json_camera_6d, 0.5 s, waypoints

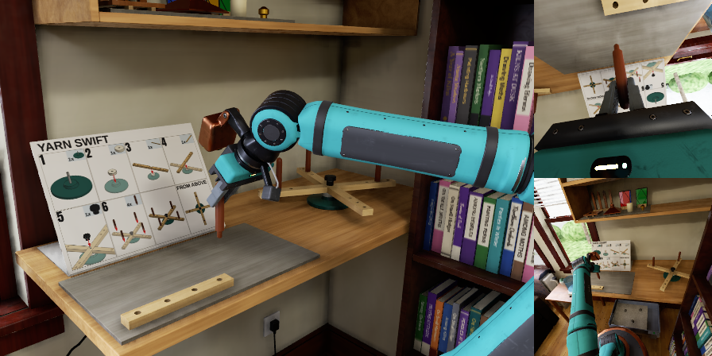R -95 39 920, -52 60 61, -64 19 -74, 17. Camera 481, 2 -96 -28
{"arm": {"position": [-0.095, 0.039, 0.920], "rotation": [0.559, 0.777, -0.287, -0.643, 0.189, -0.742], "gripper": 0.017}}

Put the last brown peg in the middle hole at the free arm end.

{"arm": {"position": [0.046, -0.008, 1.066], "rotation": [0.399, 0.814, -0.422, -0.842, 0.143, -0.520], "gripper": 0.000}}
